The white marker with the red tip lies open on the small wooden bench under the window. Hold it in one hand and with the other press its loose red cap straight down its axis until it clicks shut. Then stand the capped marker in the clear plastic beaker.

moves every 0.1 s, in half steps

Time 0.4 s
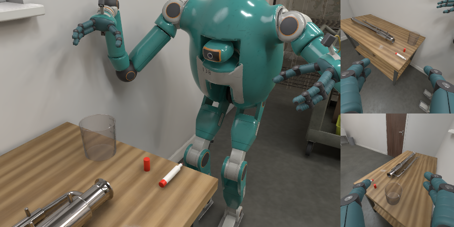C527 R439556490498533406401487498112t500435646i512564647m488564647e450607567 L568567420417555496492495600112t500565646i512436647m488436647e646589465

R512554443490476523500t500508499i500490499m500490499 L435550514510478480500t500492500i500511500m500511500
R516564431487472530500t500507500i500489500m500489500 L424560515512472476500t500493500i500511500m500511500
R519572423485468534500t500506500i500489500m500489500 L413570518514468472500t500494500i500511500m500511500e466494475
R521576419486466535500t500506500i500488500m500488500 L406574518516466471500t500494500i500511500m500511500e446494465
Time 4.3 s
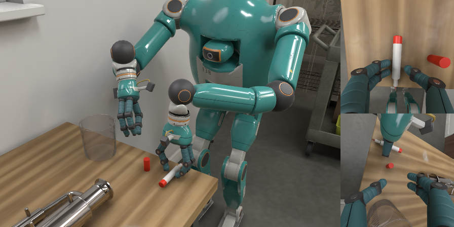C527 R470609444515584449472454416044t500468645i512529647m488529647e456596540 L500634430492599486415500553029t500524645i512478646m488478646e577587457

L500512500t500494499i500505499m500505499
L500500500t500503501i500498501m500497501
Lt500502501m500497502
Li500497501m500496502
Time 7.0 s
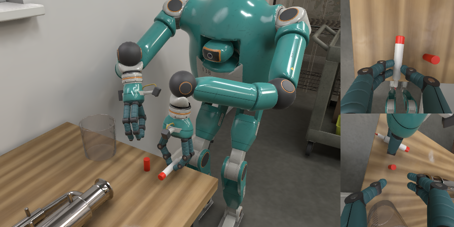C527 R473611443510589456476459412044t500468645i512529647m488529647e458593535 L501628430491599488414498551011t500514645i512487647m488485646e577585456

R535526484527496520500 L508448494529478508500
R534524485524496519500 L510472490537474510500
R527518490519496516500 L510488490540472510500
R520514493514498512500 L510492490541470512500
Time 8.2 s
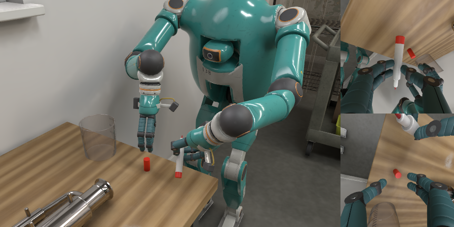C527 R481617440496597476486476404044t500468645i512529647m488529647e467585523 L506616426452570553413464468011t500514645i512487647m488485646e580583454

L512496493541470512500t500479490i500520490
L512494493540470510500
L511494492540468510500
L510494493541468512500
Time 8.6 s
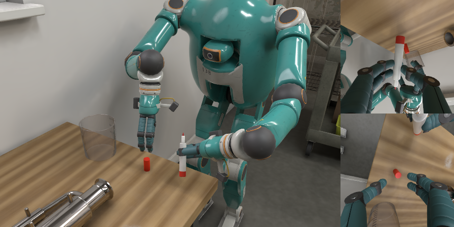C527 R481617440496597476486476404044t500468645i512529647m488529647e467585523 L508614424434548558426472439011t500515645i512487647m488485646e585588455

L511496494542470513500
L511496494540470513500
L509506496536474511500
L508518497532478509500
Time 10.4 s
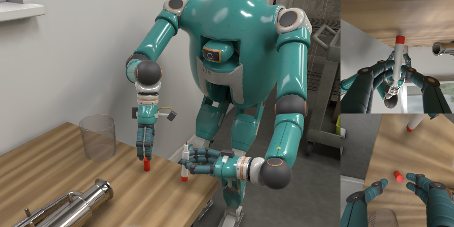C527 R480625439497597476485476404040t500471645i512528647m488528647e468588524 L511620423416521550447491416011t500515645i512487646m488485646e591600461

R499532498
R500522500
R500514500
hold
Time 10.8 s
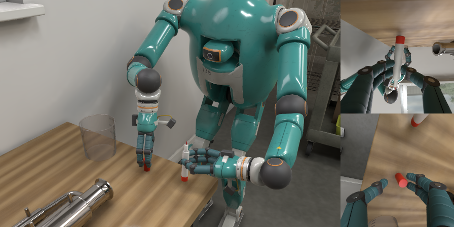C527 R480630439497597476485476404040t500471645i512528647m488528647e469590525 L511620423416521550447491416011t500515645i512487646m488485646e591600461

hold
hold
R503498500500502500500t500505500i500495500m500495500
R503494500500502503500
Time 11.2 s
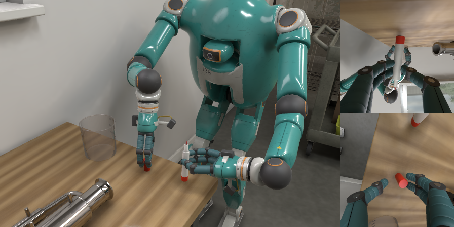C527 R480631439497597476485476404036t500473645i512526647m488526647e469590525 L511620423416521550447491416011t500515645i512487646m488485646e591600461

Ri500495500m500495500
R502498499500500500500t500505500i500495500m500495500
Rt500505500i500495500m500495500
Ri500495500m500495500
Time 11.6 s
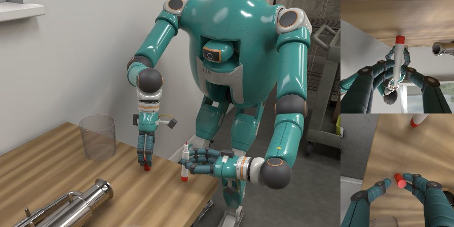C527 R480630439496597476485476404024t500479645i512520647m488520647e469589525 L511620423416521550447491416011t500515645i512487646m488485646e591600461

Rt500505500i500495500m500495500
Rt500505500i500495500m500495500
Ri500495500m500495500
Rt500505500i500495500m500495500
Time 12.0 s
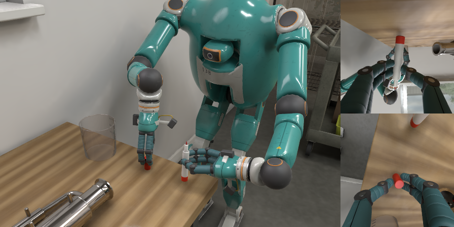C527 R480630439496597476485476404014t500484645i512515647m488515647e469589525 L511620423416521550447491416011t500515645i512487646m488485646e591600461

Rt500505500i500495500m500495500
Rt500499500i500499500m500498500 Lt500480491i500521490m500516494
Rt500505498i500496498m500496498
Rt500511495i500492496m500492496
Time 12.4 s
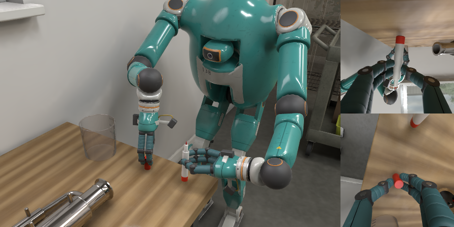C527 R480630439496597476485476404011t500485646i512513647m488512647e469589525 L511620423416521550447491416011t500515645i512487646m488486646e591600461

R500498500t500516493i500489495m500489495
R498480501
R501458502500498500500i500490496
R507438500498494501500
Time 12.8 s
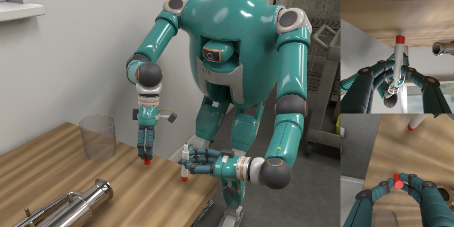C527 R480626439496597476485476404008t500487645i512512646m488512646e468588524 L511620423416521550447491416011t500515645i512487646m488486646e591600461

R515426496500488503500
R527420490501474504500
R540422483499462506500
R546428481499458506500
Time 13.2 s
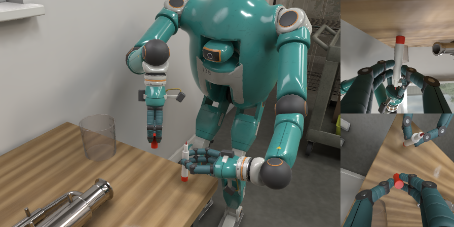C527 R486609437498597475503475403008t500487645i512512646m488512646e469580519 L511620423416521550447491416011t500515645i512487646m488486646e591600461

R550432480499456506500
R553436480499454506500
R552440479499456506500
R555456476499466506500
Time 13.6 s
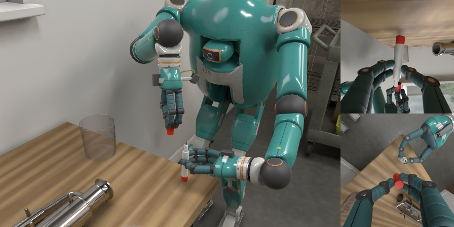C527 R498594432502597474538476411008t500487645i512512646m488512646e474569513 L511620423416521550447491416011t500515645i512487646m488486646e591600461

R554474475498476504500
R544494479498486501500
R532504486
R517506492
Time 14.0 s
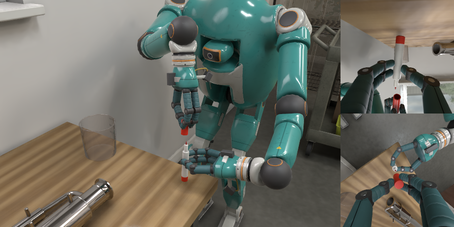C527 R507593428503597474546476415008t500487645i512512646m488512646e481564509 L511620423416521551447491416011t500515645i512487646m488486646e591600461

hold
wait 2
L500502500
L500504500
L500506500
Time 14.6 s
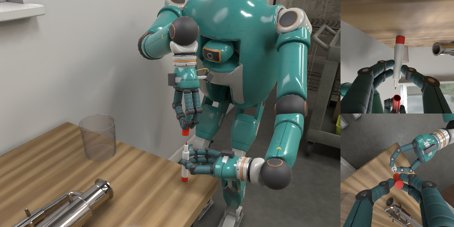C527 R507593428503596474546476415008t500487645i512512646m488512646e481564509 L511621423416521550447491416011t500515645i512487646m488486646e591600461

L500508500
L500508500
L500508500
L500508500
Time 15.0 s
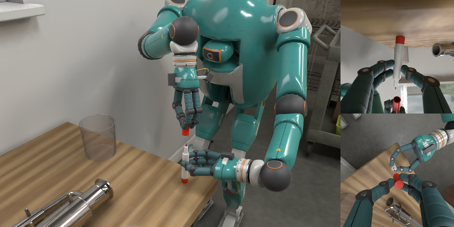C527 R507593428503596474546475415008t500487645i512512646m488512646e481564509 L511622423416520550447490416011t500515645i512487646m488486646e590599461

L500500500
hold
L500500500
hold
hold
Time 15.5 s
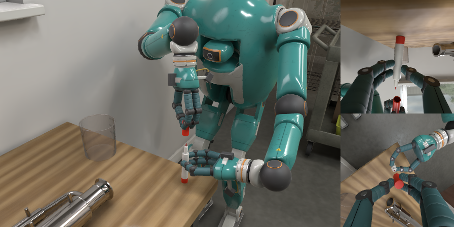C527 R507593428503596474546476415008t500487645i512512646m488512646e481564509 L511622423416521551447491416011t500515645i512487646m488486646e590600461

hold
R501508502
R502518503499500498500
R502526503
R501526504499500498500
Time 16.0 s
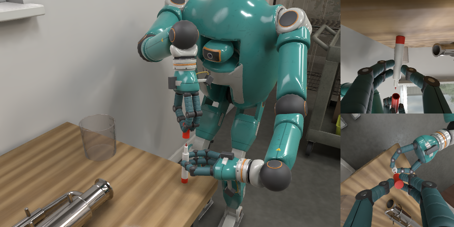C527 R507596429504596473546475415008t500487645i512512646m488512646e481567510 L511622423416521550447491416011t500515645i512487646m488486646e590600461

R501524502
R502518499
R502510499
R500504500
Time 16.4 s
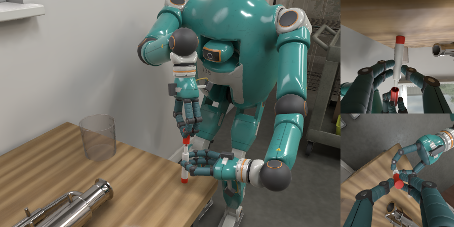C527 R508600429504596473546474415008t500487645i512512646m488512646e481569510 L511622423416521550447491416011t500515645i512487646m488486646e590600461

hold
hold
hold
R500502497
R499506496
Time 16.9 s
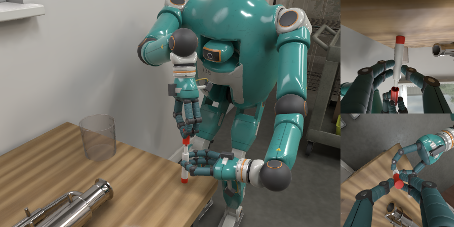C527 R507600429504596473546474415008t500487645i512512646m488512646e481569511 L511622423416521550447491416011t500515645i512487646m488486646e590600461

R499510496
R500512497
R499512498
R499512498
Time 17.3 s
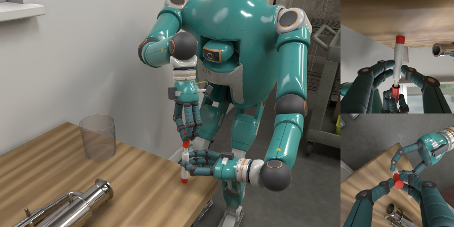C527 R507603428504596473546474415008t500487645i512512646m488512646e481570511 L511622423416521550447491416011t500515645i512487646m488486646e590600461

R499512498 Li500521489
R502512499
R502512499
R500512497
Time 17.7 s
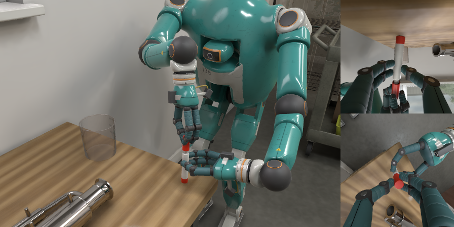C527 R507605427504596473546474415008t500487645i512512646m488512646e482571511 L511622423416521550447491416011t500515645i512488646m488486646e590600461

R499512498
R500512500
R500512500
R500500500
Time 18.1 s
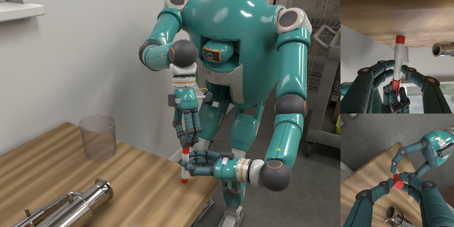C527 R507607427504596473546474415008t500487645i512512646m488512646e482572511 L511622423416521550447491416011t500515645i512488646m488486646e590600461

hold
hold
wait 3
Rt500515493m500489496
R500504500t500522488i500483493m500483492
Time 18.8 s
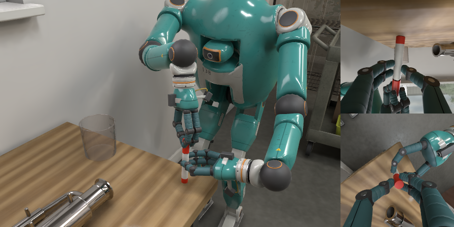C527 R507607427504596473546474415008t500487645i512512646m488512646e482572511 L511622423416521550447491416011t500515645i512488646m488486646e590600461

R500506497t500526486i500481492m500480491
R500510497i500480491
R499514498t500525486
R499516498502500499500
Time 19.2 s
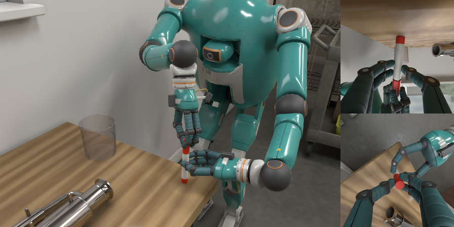C527 R507608427504596473546474415006t500488644i512512646m488512646e482572511 L511622423416521550447491416011t500516645i512488646m488486646e590599461

R499520498
R500522497
R499526498
R498528497
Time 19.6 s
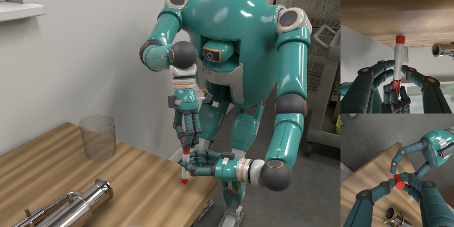C527 R508608427505596473546474415006t500489643i512512646m488512646e482572511 L511622423416521550447491416011t500516645i512488646m488486646e590599461

R498532497
hold
Lm500513494
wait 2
R497522500t500521489m500478490
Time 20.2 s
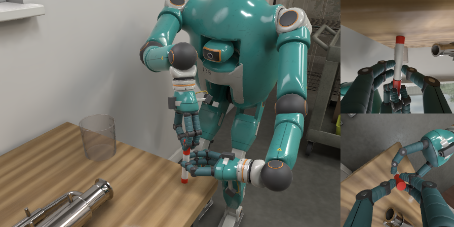C527 R508609426505596472546473415005t500490642i512513646m488513646e482573511 L511622423416521550448491415011t500516646i512489646m488487646e590599461

R498518501
R498512501
R498506501
R498500501
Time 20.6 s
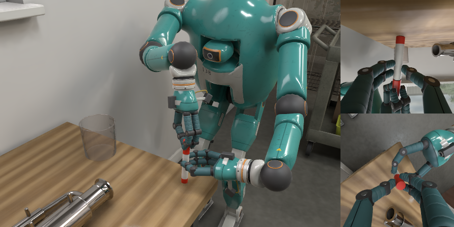C527 R507608427505596473546474415006t500490643i512513646m488513646e482573511 L511622423416521550447491416011t500516646i512489646m488487646e591600461

R500496500 Lt500478490i500519491
R500494500
R501490502
hold
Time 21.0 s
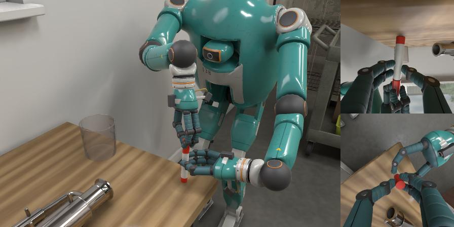C527 R507608427504596474546475415006t500489643i512512646m488512646e482572511 L511621423416520551447490416011t500516645i512488646m488487646e590600461

hold
Rt500523487i500479490m500479490
hold
L500500500500500500500
hold
R500498500
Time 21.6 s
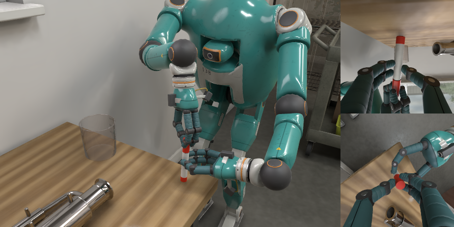C527 R507607427504596474546475415006t500489643i512512646m488512646e482572511 L511620423416520551447490416011t500516645i512488646m488486646e590600461

hold
L500500500
hold
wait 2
R500502500 L500502500i500518491m500513495
